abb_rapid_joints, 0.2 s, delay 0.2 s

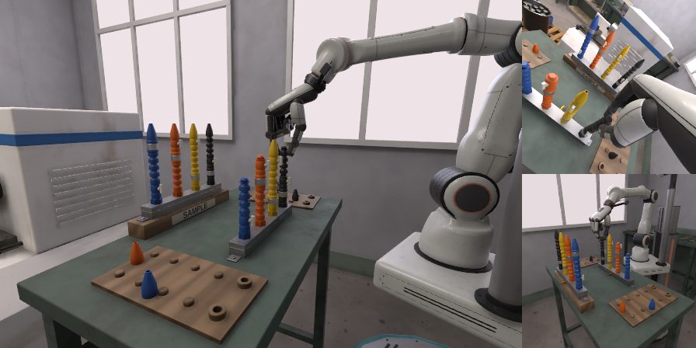R joints -30 -19 115 -15 56 -15, 451 252 1028, 0 0 -100, 86 50 0, 7, tips 22 46 176, 23 84 178, 10 64 89, -15 61 80, -31 60 73. Torso joints 352. Base. Camera -70 804 1108, 73 -65 -20, -66 -75 1
MoveAbsJ [-30.1,-19.4,114.7,-14.8,56.0,-15.2], vmax, fine, tool0;
g_MoveTo 6.9;
Set_thumb [21.9,45.5,175.9];
Set_index [22.8,83.8,177.9];
Set_middle [9.7,63.7,89.2];
Set_ring [-14.7,61.2,79.6];
Set_little [-31.2,59.5,72.5];
Set_torso [351.6];
Set_base [0.0,0.0,0.0];

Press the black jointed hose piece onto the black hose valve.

MoveAbsJ [-30.0,-19.5,115.9,-14.2,54.5,-14.8], vmax, fine, tool0;
g_MoveTo 0.0;
Set_thumb [21.9,49.6,174.8];
Set_index [22.8,78.8,176.9];
Set_middle [9.6,63.0,88.8];
Set_ring [-15.0,61.7,79.1];
Set_little [-30.6,59.5,72.6];
Set_base [0.1,0.0,0.0];
